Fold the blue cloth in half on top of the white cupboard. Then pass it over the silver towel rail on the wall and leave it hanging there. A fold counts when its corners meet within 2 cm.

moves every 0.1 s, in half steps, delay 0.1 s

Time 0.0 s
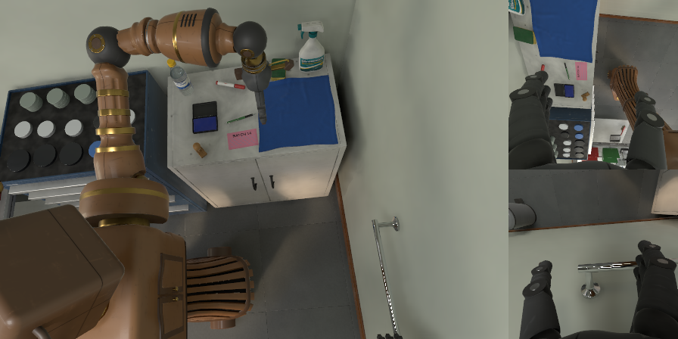C570 R561767193500600500491500600126t500425645i523574647m500574647r477574647e480738186 L475709374500600500509500400126t500576645i523426647m500426647r477426647e390655379

hold
Li500498499r500498499
Li500490495r500490495
Li500486493r500486493
Li500480489r500480489
Li500484491r500484491
Li500487491r500487491
Li500491492r500491492
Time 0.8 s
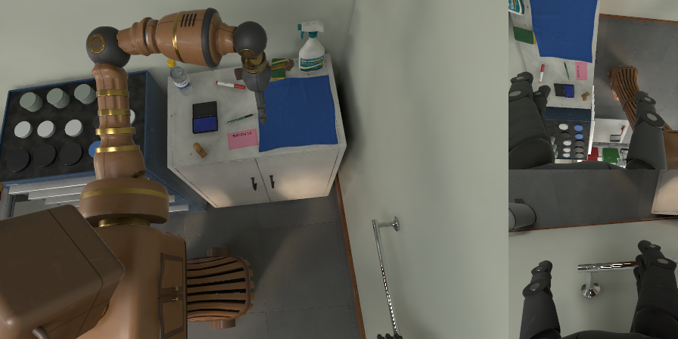C570 R561767193500600500491500600126t500425645i523574647m500574647r477574647e480738186 L475709374500600500509500400126t500576645i523407637m500426647r477407637e390655379

hold
Lt500499500m500501500
R497500499500500496500 Lt500491500m500509500
R493500499502500490500 Lt500488500m500512500
R483500498501500481500 L497498499t500489500m500511500
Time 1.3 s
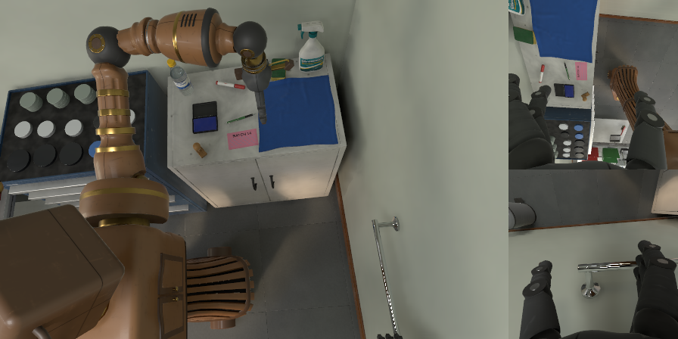C570 R561767193501600500491500600126t500425645i523574647m500574647r477574647e480739186 L475710374500600500509500400126t500574645i523398629m500428647r477398629e390655379

R471500497502500474500 L497498499t500491499m500511499
R453500498502500470500 Lt500492500m500511500
R439500496503500467500 Lt500493500m500511500
R432500495503500467500 Lt500494500m500512500
R429500495502500470500 Lt500493500m500512500
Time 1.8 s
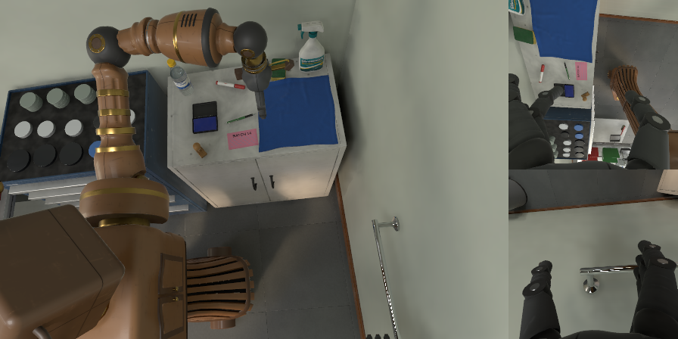C570 R552767192526597503491500600126t500425645i523574647m500574647r477574647e464757184 L475709374500600500509500400095t500559645i523398629m500447647r477398629e390655379

R438500494502500474500 Lt500493499m500512500
R455500497501500481500 Lt500492499m500512500
R476500497501500488500 Lt500491500m500512500
R493500499 Lt500491500m500512500
Lt500491500m500511500
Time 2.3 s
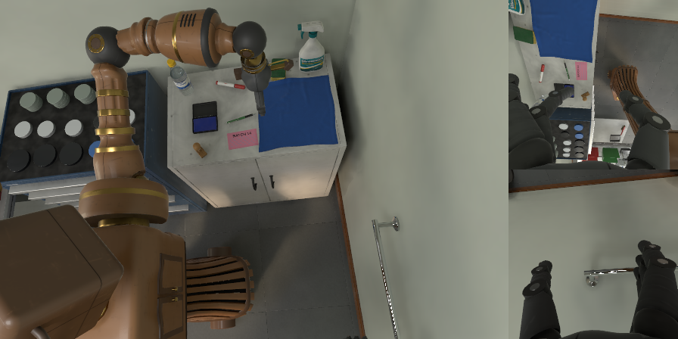C570 R538767191547588504491500600126t500425645i523574647m500574647r477574647e445771182 L475709374500600500509500400068t500550645i523398629m500464647r477398629e390655379

Lt500491500m500505500
Lt500490500m500505500
Lt500488500m500502500
Lt500488500m500502500
Lt500499499m500503499
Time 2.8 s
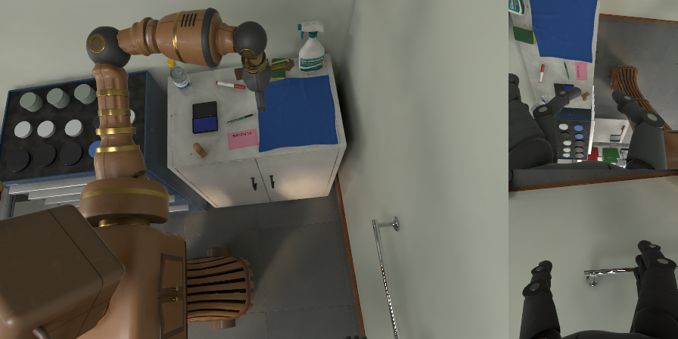C570 R538767191547588504491500600126t500425645i523574647m500574647r477574647e445771182 L475709374500600500509500400045t500537645i523398629m500474647r477398629e390655379

Lt500491498i500501501m500516495r500501501
L501498502500498500500t500495500i500499500m500501500r500499500
L500498504502496499500t500490498i500501501m500511497r500501501
L502496508501492497500t500498501i500500501m500492503r500500501
L502494512500486496500
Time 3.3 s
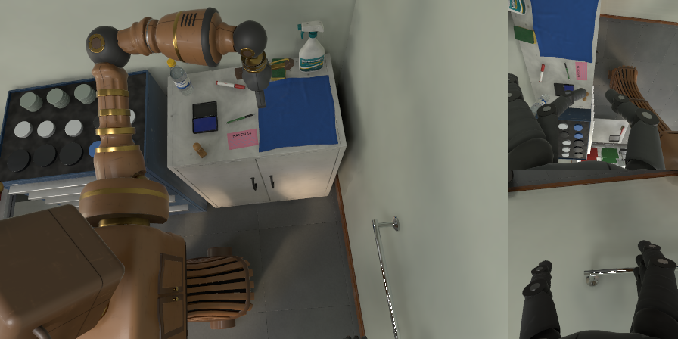C570 R538767191547588504491500600126t500425645i523574647m500574647r477574647e445771182 L475709374500600501510501401028t500527644i523397629m500482645r477397629e390655379

L503494519502482495500t500501501
R498500501 L506494524503478496500m500496500
L505490527502472495500
L504488529501468493500
L505490536502466492500
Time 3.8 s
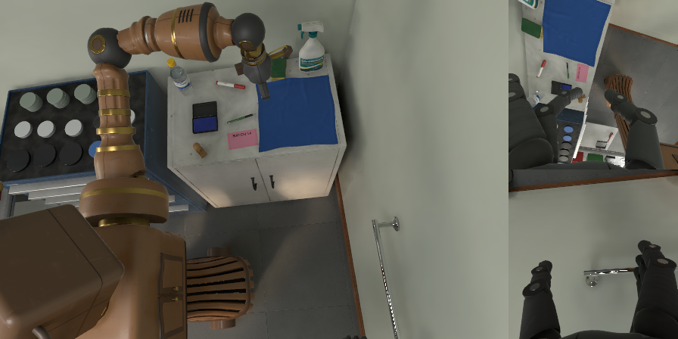C570 R538767191547588504491500600126t500425645i523574647m500574647r477574647e445771182 L477707380504600502529501404033t500527645i523398629m500476647r477398629e389659380

L505490540502462492500
L506488542500458491500
L505488543500454491500
L502490546499450489500
L502490551499446489500
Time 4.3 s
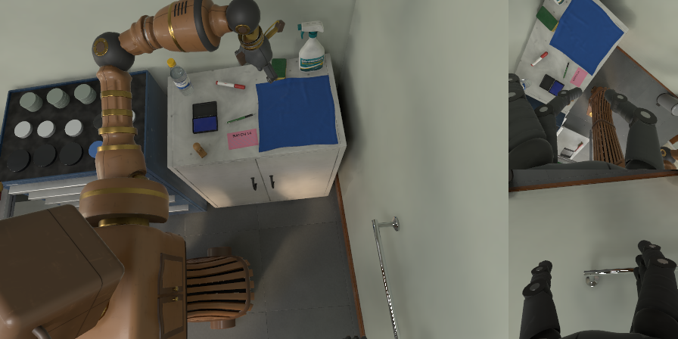C570 R538767191547588504491500600126t500425645i523574647m500574647r477574647e445771182 L478705391511599505563497422034t500527645i523398630m500475646r477398630e388664382

L501492554498444488500
L500494555496442488500
L497496554494438489500
L495496555494436489500
L495500555493436488500
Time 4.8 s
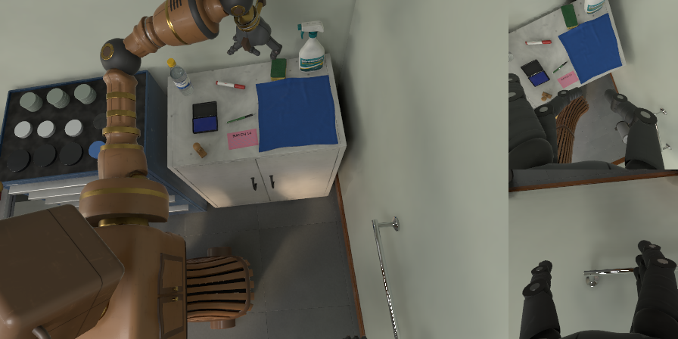C570 R538767191547588504491500600126t500425645i523574647m500574647r477574647e445771182 L478703406518598510593486467034t500527645i523398630m500475646r477398630e388673385

L493504556492434489500
L492506554489432488500
L490508553489432488500
L491514550488432490500
L490516549486430491500
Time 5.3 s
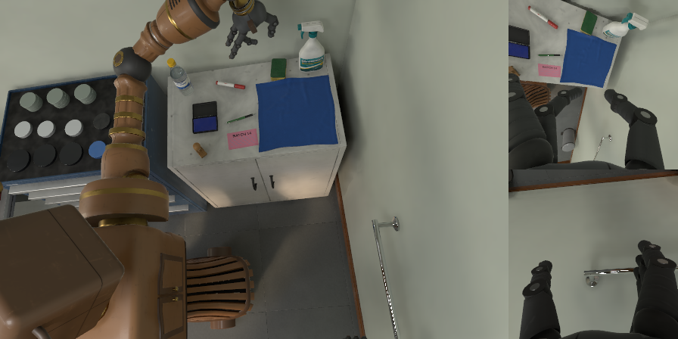C570 R538767191547588504491500600126t500425645i523574647m500574647r477574647e445771182 L476704421522597513592475530034t500527645i523398630m500475646r477398630e391684386

L489518544486430491500e512522501
L489520540486432491500e519536501
L490524537485434492500e521534500
L490526537486434494500e520530499
L492528532486436496500
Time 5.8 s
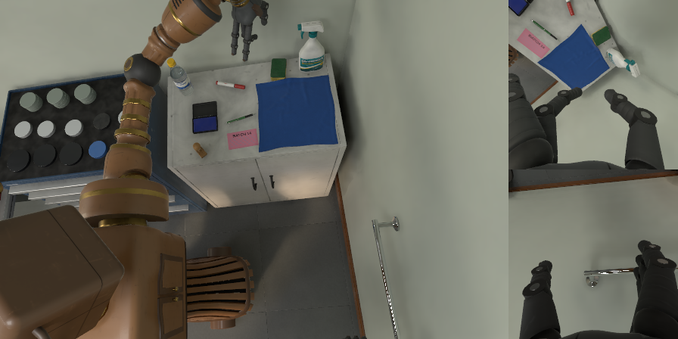C570 R538767191547588504491500600126t500425645i523574647m500574647r477574647e445771182 L473709433521597513552477582034t500527645i523398630m500475646r477398630e394691387

L492530527485438497500
L493528522485440497500
L494528519487442498500
L495530516488446499500
L496530514488448499500
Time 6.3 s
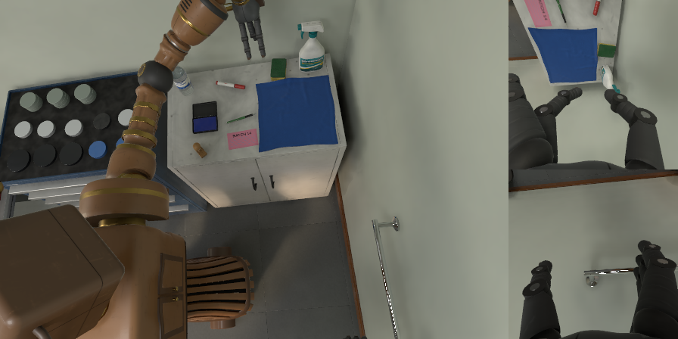C570 R538767191547588504491500600126t500425645i523574647m500574647r477574647e445771182 L471718440518598511496490599034t500527645i523398630m500475646r477398630e400698386

L497528511488452499500
L498526508489456501500
L498524505490458503500
L499524503490462503500
L501520502492466502500
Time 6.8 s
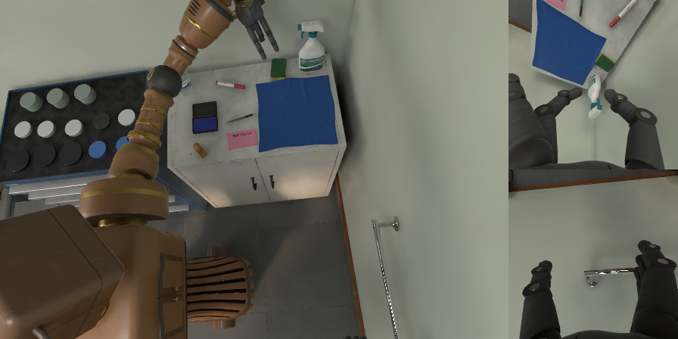C570 R538767191547588504491500600126t500425645i523574647m500574647r477574647e445771182 L470725443513599507453500588034t500527645i523398630m500475646r477398630e406703385

L500518500492470502500
L499516498495474503500
L500514500495478503500
L500510500496484502500
L502508499498488501500
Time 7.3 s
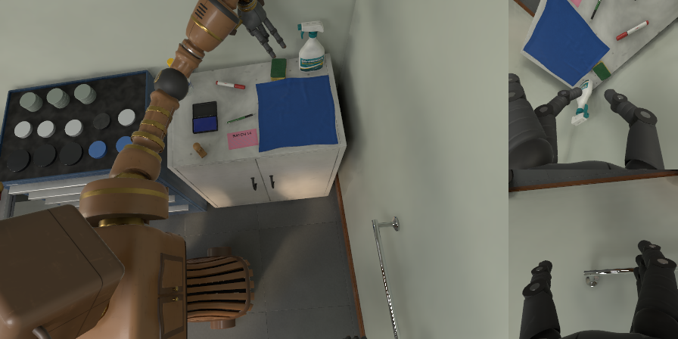C570 R538767191547588504491500600126t500425645i523574647m500574647r477574647e445771182 L470731443510599503430505572034t500527645i523398630m500475646r477398630e410706384

L499506498498490501500
hold
hold
L500498500500500500500
hold
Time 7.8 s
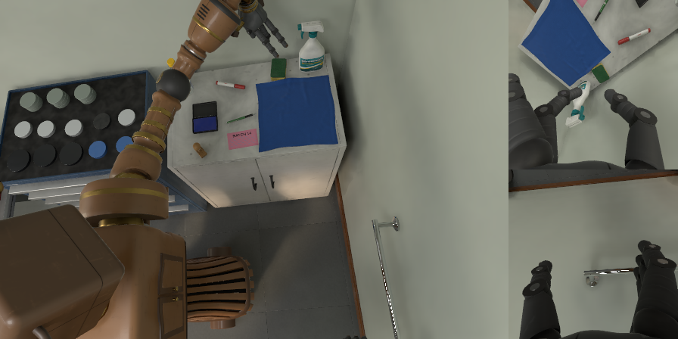C570 R538767191547588504491500600126t500425645i523574647m500574647r477574647e445771182 L470732443509600502425505566034t500527645i523398630m500475646r477398630e410706384

L500500500
hold
R500504500 L498504501
R499514498e500516500 L499514498e500516500
R497528499e500530500 L499526498e502530499
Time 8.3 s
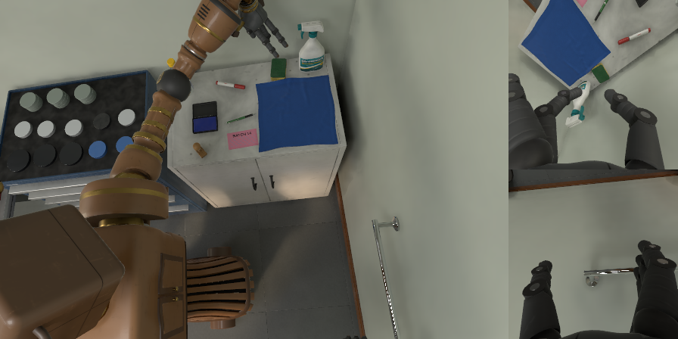C570 R538768191547588504491500600126t500425645i523574647m500574647r477574647e445771182 L470733443509600502425505566034t500527645i523398630m500475646r477398630e411706384

R500538500e500540500 L500538500e500540500
R501544502e498542501 L500546500e498542501
R500554500e494546501 L500554500e494544501
R500548500e496544500 L500548500e496542500
R499540498e498540501 L497540499e500540500
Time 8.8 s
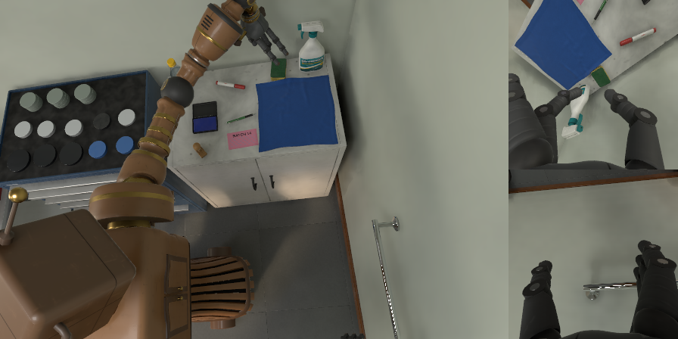C570 R538779191546588504491500600126t500425645i523574647m500574647r477574647e444782182 L471744443509600502425505566034t500527645i523398630m500475646r477398630e410717384

R499538498e500540500 L499538498e500540500
R499538498e500540500 L499536498e502540499
R500538500e501540502 L500538500e502540499
R500540500e498540501 L500540500e500540500
R498538501e498540501 L500540500e500540500
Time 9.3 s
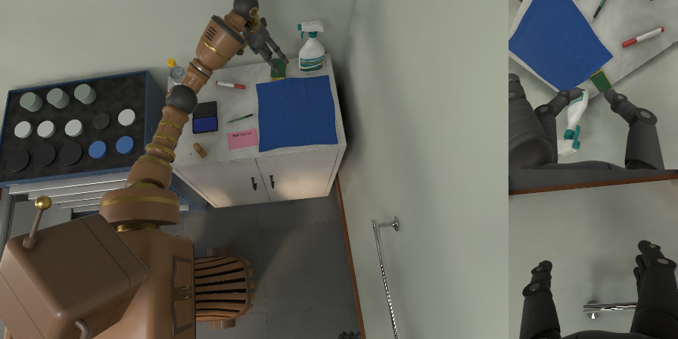C570 R538790191547588504491500600126t500425645i523574647m500574647r477574647e444793182 L470755443509600502425505566034t500527645i523398630m500475646r477398630e410728384

R498538501e500540500 L498538501e500540500
R500538500e501540502 L497538499e500540500
R500538500e500540500 L499538498e500540500
R500538500e500540500 L500538500e502540499
R500538500e500540500 L500538500e502540499
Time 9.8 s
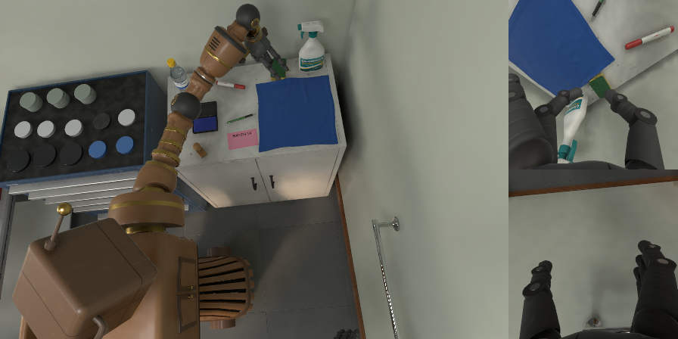C570 R538801191547588504491500600126t500425645i523574647m500574647r477574647e444804182 L470766443509600502425505566034t500527645i523398630m500475646r477398630e410739384

R499538498e500540500 L499538498e500540500
R499538498e500540500 L499538498e500540500
R500536500e501540502 L500536500e502540499
R500530500e505538502 L500530500e506538499
R500518500e505528502 L500518500e506528499
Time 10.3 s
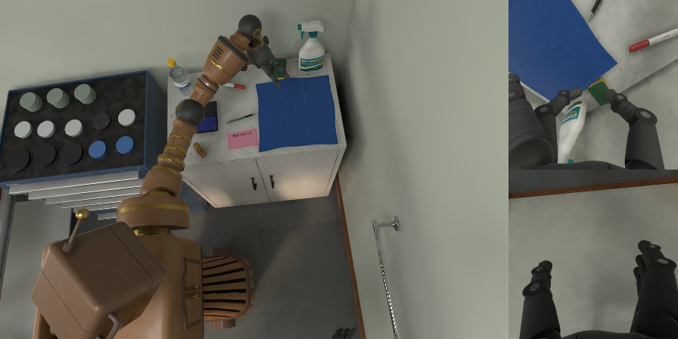C570 R538812191547588504491500600126t500425645i523574647m500574647r477574647e445815182 L470777443509600502425505566034t500527645i523398630m500475646r477398630e410750384

R500508500 L500506500
hold
R497500499 L497500499
hold
hold
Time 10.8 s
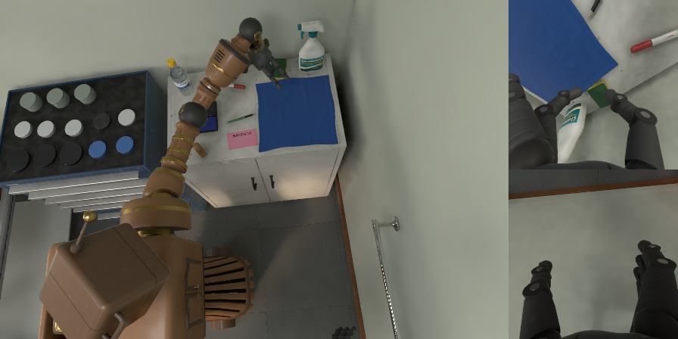C570 R538814191547588504491500600126t500425645i523574647m500574647r477574647e445818182 L470779443509600502425505566034t500527645i523398630m500475646r477398630e411753384

L498504501
L495510503498500501500
L490520507499502503500
L490528510499502503500
L486534512497502504500
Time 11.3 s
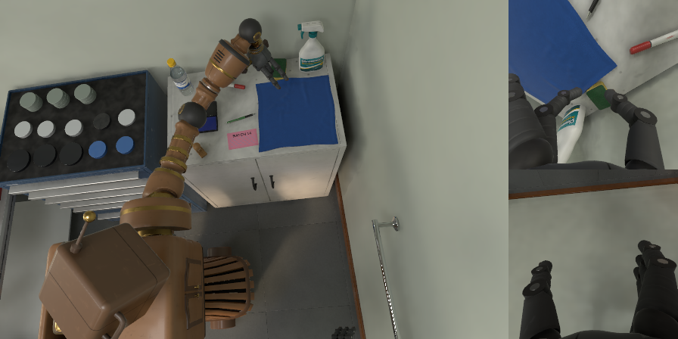C570 R538814191547588504491500600126t500425645i523574647m500574647r477574647e445818182 L469782444508600502426505567034t500527645i523398630m500475646r477398630e410754384

L483538511497502504500
L483540511497504504500
L482538514497504504500
L486536512497502504500
L487532509497502504500
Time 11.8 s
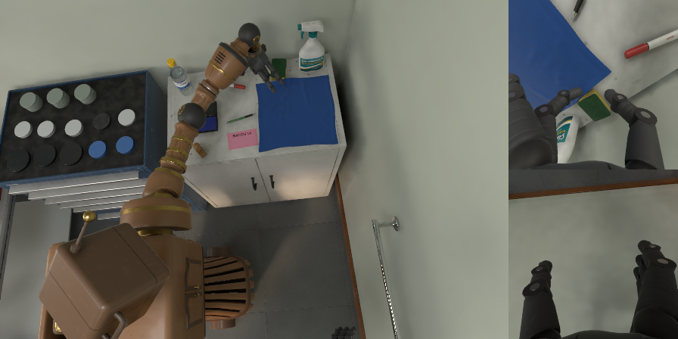C570 R538814191547588504491500600126t500425645i523574647m500574647r477574647e445818182 L465792447505600499427504569034t500527645i523398630m500475646r477398630e410755383

L490522507
L493512504
L498504501501500502500
hold
hold
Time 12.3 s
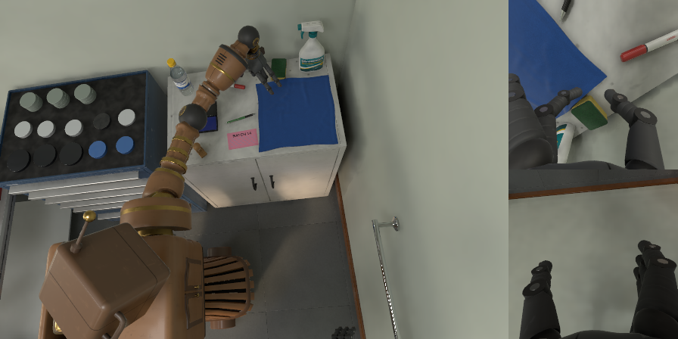C570 R538814191547588504491500600126t500425645i523574647m500574647r477574647e445818182 L463797449502600498428504569034t500527645i523398630m500475646r477398630e410757383

hold
L498516501
L498534501500498500500
L499548503500496500500
L501552502500496500500
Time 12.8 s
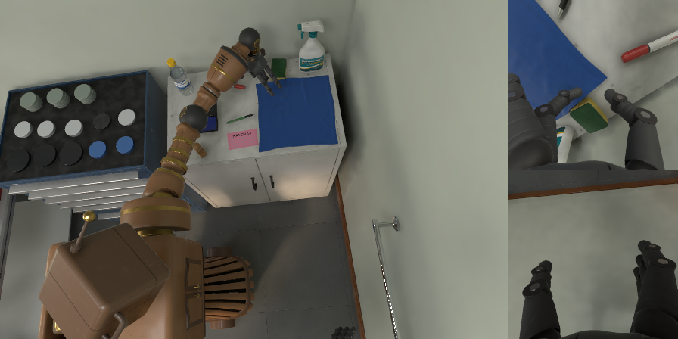C570 R538815191547588504491500600126t500425645i523574647m500574647r477574647e445818182 L463801449502600498428503569034t500527645i523398630m500475646r477398630e410758383

L501548502500496500500
L499540503
L498530501
L499522498
L500516500
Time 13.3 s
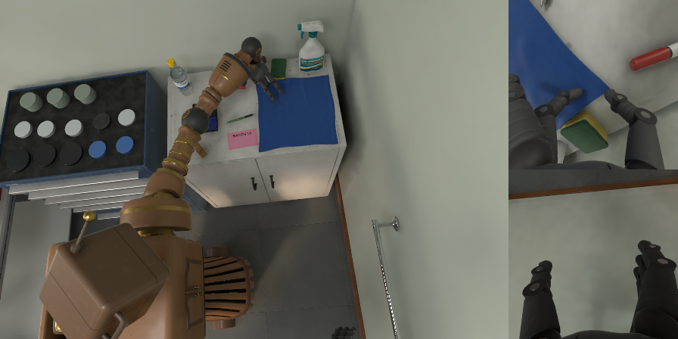C570 R538815191547588504491500600126t500425645i523574647m500574647r477574647e445818182 L463813449502600498426503567034t500527645i523398630m500475646r477398630e411762382

L500512500
L500506500
hold
hold
L502502499t500496500m500503500
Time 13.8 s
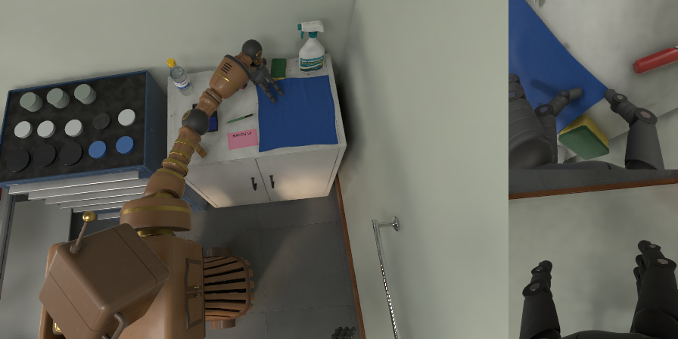C570 R538815191547588504491500600126t500425645i523574647m500574647r477574647e445818182 L463816449502600498426503567033t500526645i523398630m500475646r477398630e411763382

L503502496t500495500m500504500
L504502495
L504502495t500496500m500504500
L504502495499498498500t500496500m500504500
L504502495t500496500m500504500
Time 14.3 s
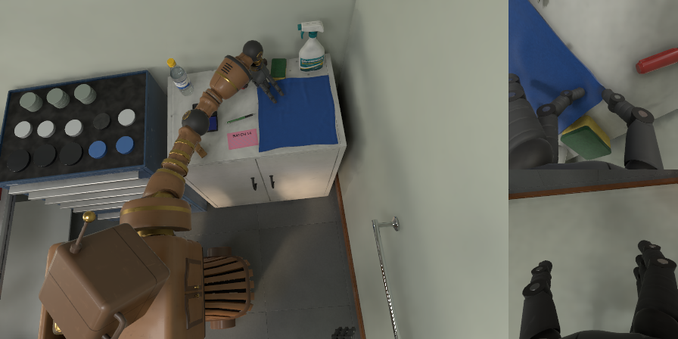C570 R538815191547588504491500600126t500425645i523574647m500574647r477574647e445818182 L464816448502600498426503567024t500522645i523398630m500480646r477398630e411763381

L504502495t500496500m500504500
L504502495t500496500m500504500
L504502495t500496500m500504500
L504502495t500496501m500504501
L504502495t500496501m500504501
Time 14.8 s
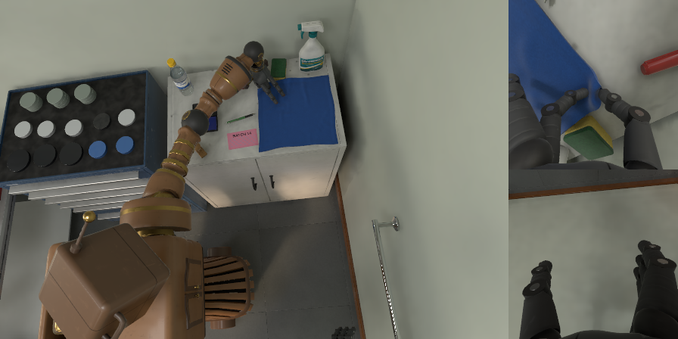C570 R538815191547588504491500600126t500425645i523574647m500574647r477574647e445818182 L465816447503600498425503566013t500516644i523398630m500486646r477398630e410763381

L504502495t500496500m500504500
L504504495t500495500m500505500
Lt500495500m500505500
L504502498t500495500m500505500
Lt500499500m500506500
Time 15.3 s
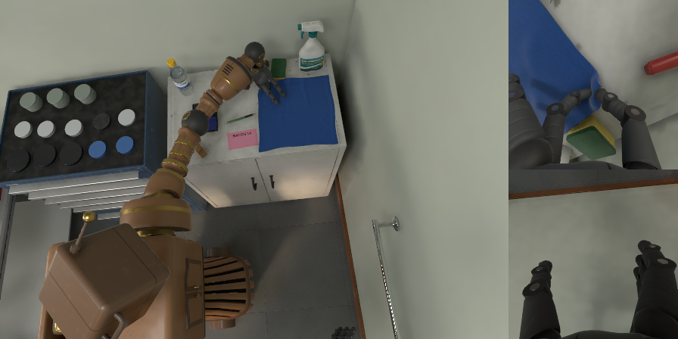C570 R538815191547588504491500600126t500425645i523574647m500574647r477574647e445818182 L466816446503600498425503566004t500512645i523398630m500490647r477398630e410764381

Lt500500499m500507499
Lt500492497m500511495
L499496498t500479490i500503503m500528483r500503503
L501486497t500469483i500506505m500540470r500506505
L503470494t500467480i500506505m500543465r500506505
L508456489i500506505r500506505
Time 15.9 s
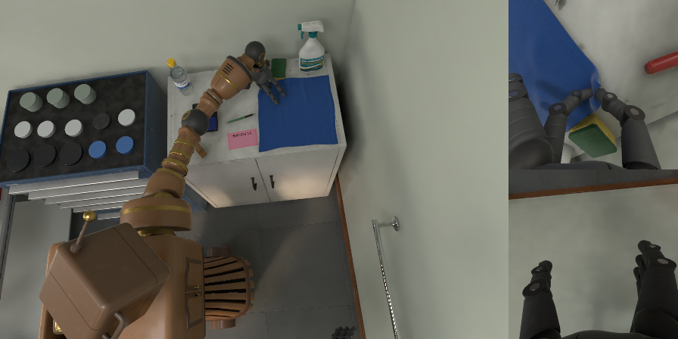C570 R538815191547588504491500600126t500425645i523574647m500574647r477574647e445818182 L466814446503600498425504566001t500511645i523401633m500493647r477401633e410763381

L509450482i500506505r500506505
L514450475i500507505r500507505
L519452463
L523454454
L524460447500502500500i500504503r500504503
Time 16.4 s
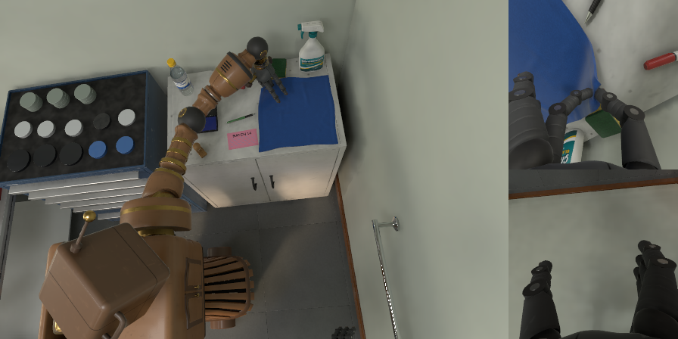C570 R538814191547588504491500600126t500425645i523574647m500574647r477574647e445818182 L471801439503600498425503566001t500511645i523410639m500493647r477410639e408760383

L524462442i500505503r500505503
L519470438498504501500i500504502r500504502
L514476432498508501500i500501500r500501500
L509482432497508499500i500501500r500501500
L506484435499508498500i500503502r500503502
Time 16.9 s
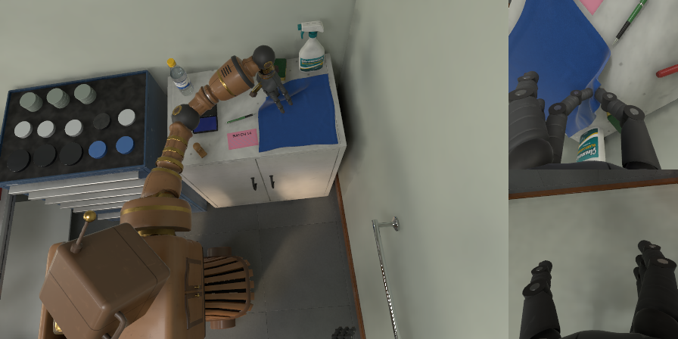C570 R538815191546588504491500600126t500425645i523574647m500574647r477574647e445818182 L476792422502600498428502570001t500511645i523415642m500493647r477415642e403758384

L505488450i500505502r500505502
L505490466498504501500i500504502r500504502
L503496485
Li500503501r500503501
L498500501
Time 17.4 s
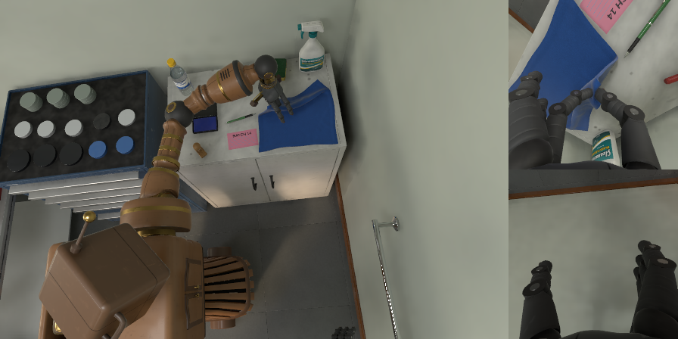C570 R538815191546588504491500600126t500425645i523574647m500574647r477574647e445818182 L478790412502600498431503572001t500511645i523419644m500493647r477419644e398753385

hold
hold
hold
hold
hold
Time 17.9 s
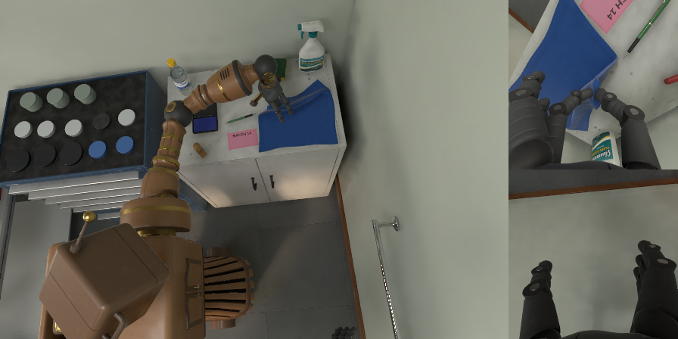C570 R538815191547588504491500600126t500425645i523574647m500574647r477574647e445818182 L478790412502600498431503572001t500511645i523422645m500493647r477422645e398753385

L499500494498506501500
L498502488499516503500
L496506480500526504500
L493508474498532505500
L491508471498534505500
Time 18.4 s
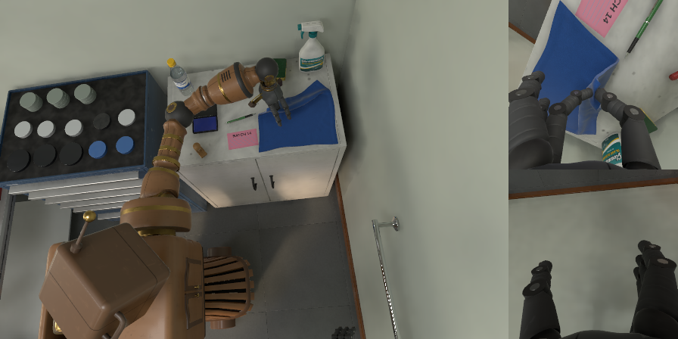C570 R538815191547588504491500600126t500425645i523574647m500574647r477574647e445818182 L477791409499600497442502581001t500511645i523422645m500493647r477422645e398754385

L491508471498536505500
L491508471498536505500
L493510470498536505500m500543466
L494510472497536504500
L494510472496536505500
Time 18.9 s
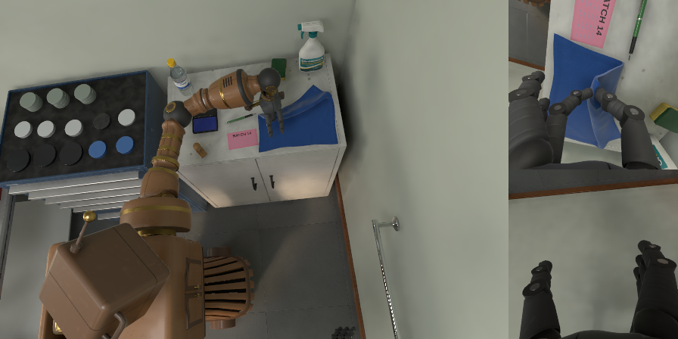C570 R538815191547588504491500600126t500425645i523574647m500574647r477574647e445818182 L475794401493600497472501596000t500511645i523422645m500493647r477422645e397753385

L491508471498536505500
L492510472497536504500
L491514475496534505500
L490518476497534506500
L489520479497536506500
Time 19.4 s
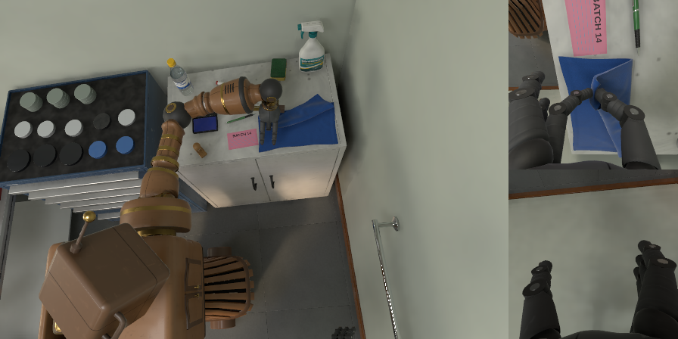C570 R538815191547588504491500600126t500425645i523574647m500574647r477574647e445818182 L473797393488599497506504600000t500511645i523422645m500493647r477422645e396754385

L487520480496536505500
L487520480496536505500
L487518480497536504500
L489520479496534505500
L490520481496534505500
